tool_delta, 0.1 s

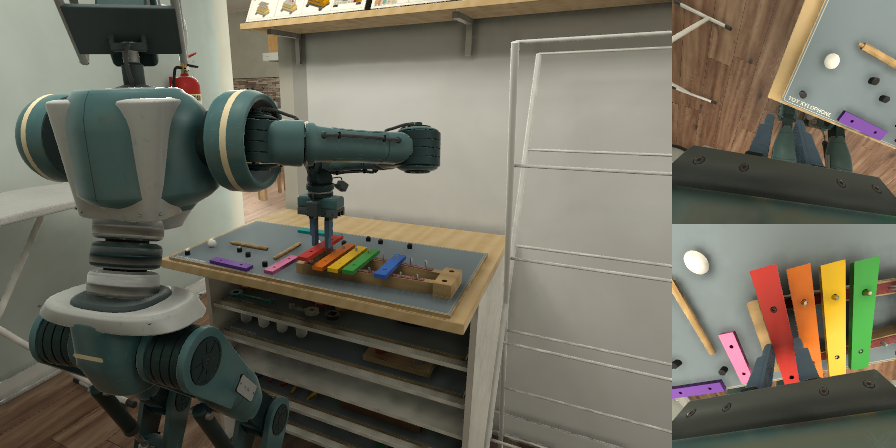R -45 380 1113, 0 100 -1, 89 0 -46, 27. L -475 331 1219, 0 100 0, 95 0 -31, 28. Base. Camera 460, -1 29 96, 100 2 0

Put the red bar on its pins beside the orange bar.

R500500505500500500491 L500500500 B500500500
